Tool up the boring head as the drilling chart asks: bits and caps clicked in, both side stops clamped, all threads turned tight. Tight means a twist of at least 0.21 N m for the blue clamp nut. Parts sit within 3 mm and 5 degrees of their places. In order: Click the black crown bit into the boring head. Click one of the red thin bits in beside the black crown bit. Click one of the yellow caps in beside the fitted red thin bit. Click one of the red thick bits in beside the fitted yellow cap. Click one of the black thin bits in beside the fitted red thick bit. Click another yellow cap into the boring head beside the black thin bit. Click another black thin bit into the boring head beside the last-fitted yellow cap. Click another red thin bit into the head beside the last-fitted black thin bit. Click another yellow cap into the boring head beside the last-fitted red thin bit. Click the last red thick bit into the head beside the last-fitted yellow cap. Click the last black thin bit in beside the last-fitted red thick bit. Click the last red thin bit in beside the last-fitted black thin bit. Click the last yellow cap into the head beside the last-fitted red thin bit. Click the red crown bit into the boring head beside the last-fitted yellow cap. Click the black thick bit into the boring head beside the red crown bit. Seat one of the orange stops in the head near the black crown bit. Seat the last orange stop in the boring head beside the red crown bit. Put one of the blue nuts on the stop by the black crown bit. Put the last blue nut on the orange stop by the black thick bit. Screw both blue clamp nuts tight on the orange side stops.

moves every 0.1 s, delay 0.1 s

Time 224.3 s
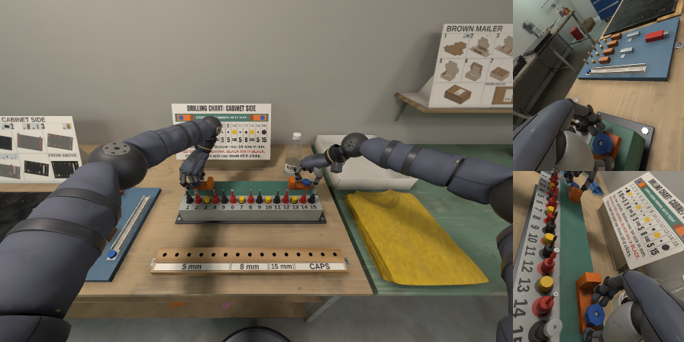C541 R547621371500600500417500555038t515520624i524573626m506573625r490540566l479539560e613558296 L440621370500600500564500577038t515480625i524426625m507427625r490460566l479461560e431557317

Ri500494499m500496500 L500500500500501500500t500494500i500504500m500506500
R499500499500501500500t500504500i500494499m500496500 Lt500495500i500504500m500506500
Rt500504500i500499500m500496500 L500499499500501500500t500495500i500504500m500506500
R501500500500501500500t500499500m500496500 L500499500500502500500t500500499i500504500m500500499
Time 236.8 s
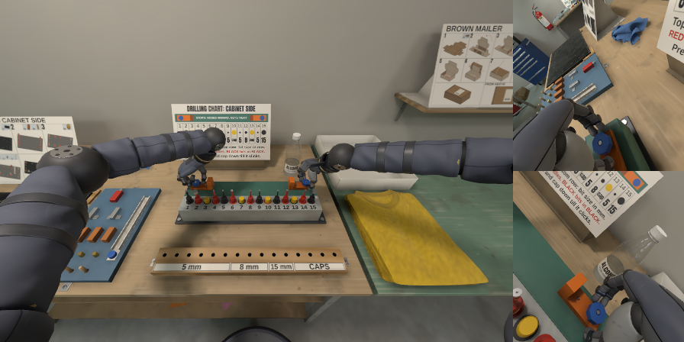C541 R547622370501600499465501594037t515520624i524573625m506573625r490540566l478539559e609541297 L440622370500600501599499513037t515479624i524427625m506427626r490460566l479461560e415557313

R501499502501472501500e510525496 L500499500500473500500e523495507
R500499501501470501500e513544496 L501499500500472500500e523496505
R502501500500469500500e508547498 L501499500500471500500
R501500500500476500500 L500499500500478500500
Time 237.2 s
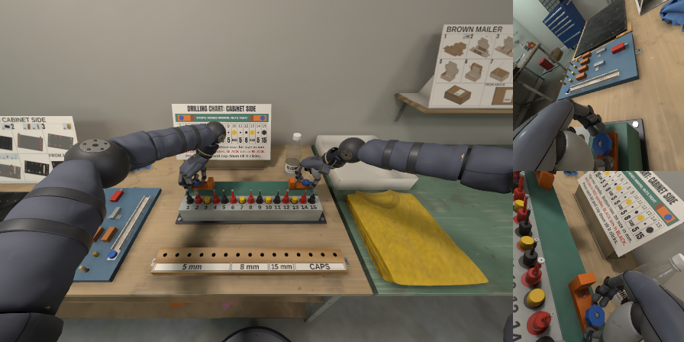C541 R547622371500600500429500571037t515520624i524573625m506573625r490540566l478539559e612550295 L440622370500600500585500553037t515479624i524427625m506427626r490460566l479461560e425555316

L499501500499490500500
R499499500500497500500
L500500499500500500500
hold
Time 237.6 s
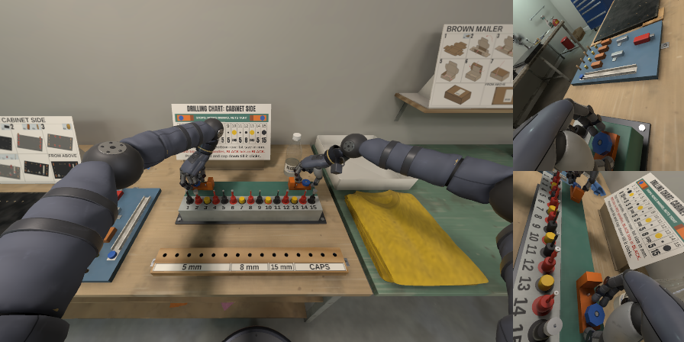C541 R547622371500600500416500554037t515520624i524573625m506573625r490540566l478539559e613558296 L440622370500600500573500569037t515479624i524427625m506427626r490460566l479461560e430557316

Ri500499500 Lt500499500i500501500m500502499
Rt500504500i500495500m500496500 Lt500495500i500505500m500506499
R499500499500501500500 L499499500
Ri500495500m500496501 L499499500500501500500t500496500i500505500m500505500
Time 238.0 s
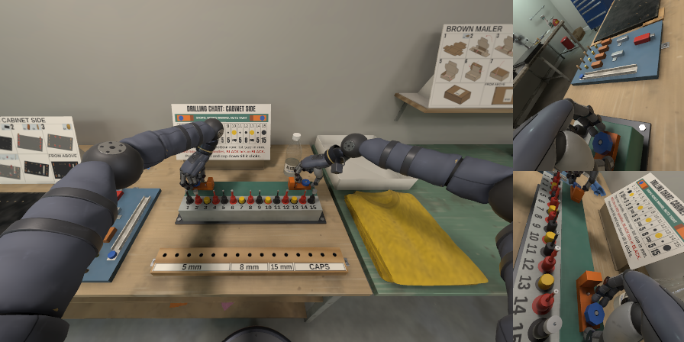C541 R547622371500600500416500554035t515521624i524571625m506572625r490540566l478539559e612558296 L440622370500600500573500569034t515478624i524429625m506429625r490460566l479461560e429557316

R500500499500501500500t500503501i500495500m500496501 L500499500t500496500i500505500m500504500
Rt500503500i500495500m500496500 L500500500500501500500t500499500i500505500m500504500
R501500500500501499500t500504500i500500499 Li500501500m501500500
R501500500500502499500t500502499i500498499m500498499 L500500500500502500500t501492498i499503499m500503499r500500499l500499499
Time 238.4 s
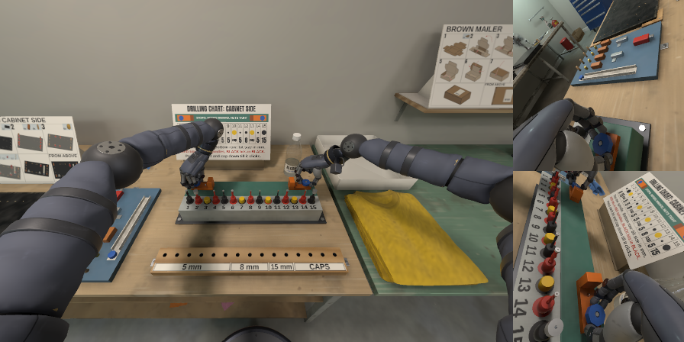C541 R547622371500600500416500555026t515525624i524566626m506567626r490540566l478539559e612557296 L440622370500600500573500568026t515475625i524434626m506434625r490460566l479461560e429557316

R501500500500504500500t501508498i499494498m500495498r500500499l501500499 L501500500500504500500t501485496i499505498m500505498r500500497l501500497
R501500500500512500500t501513496i499491498m500492497r500500497l501500497 L501500500500511500500t502482495i499508498m500507497
R501500500500523500500t501511498i499492499m499493498 L500499500500522500500t501484496i499508498m500507497r500500497l501499497e487486496
R500500500501530500500t501513497i498491498m499493498r500500497e503486496 L500499500500529500500t501484496i498509498m500509497r500500497l501499497
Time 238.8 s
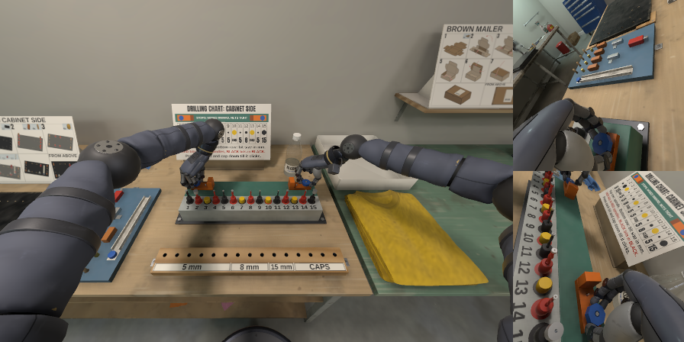C541 R547622371501600500421501562024t515527624i524566625m507567625r490540565l479539558e613556295 L440622370500600500579500562024t516473624i524434625m506434625r490460564l479461557e428556316

R500500499500532500500t501511498i498492498m500494498r500500497l500500498e501494499 L500499500501531500500
R500500499500533500500l501500498 L500499500500532500500r500500497l500500498
R500501500500534500500t502513497i498491498m500493498r500500497l501501498 L500500500500533500500
R500500500500539500500t503515496i498490497m500493497r500500497l500501498 L500499500500537500500t500484496r500499497l500500498
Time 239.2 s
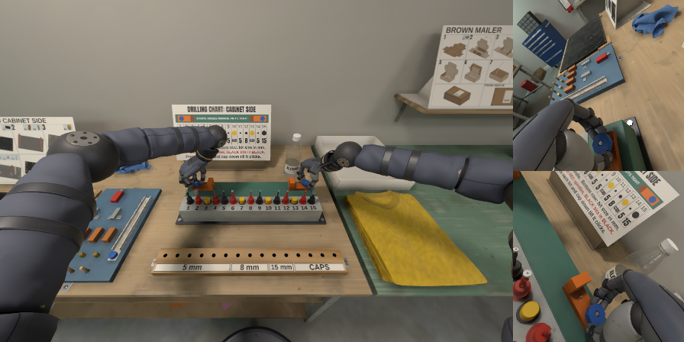C541 R547623371500600500457500590024t514527624i524566626m506566625r490540561l479539555e613554294 L440623370500600500598500521023t516473624i523434625m506434625r490460561l479460554e420550314

R500500500500545500500m500492497l500500498e483499515 L500499500500543500500
R500500500500549500500t503515496r500501497l500500498 L500500500500547500500e468487484
R500500500500552500500l500501498 L500499500500549499500r500499498l500499499
R500500500500553500500 L500499500500550499500e463490478
